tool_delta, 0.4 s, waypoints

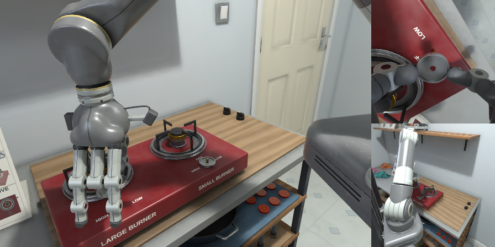R -164 317 404, 0 100 -2, -5 -2 -100, 35, tips 0 -31 158, 30 95 176, 0 28 160, -30 95 176. Base. Camera 1289, -3 43 90, 100 6 0

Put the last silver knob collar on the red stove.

R498502503500499500485t500504498i500500500m500493497r500500500 B500500500
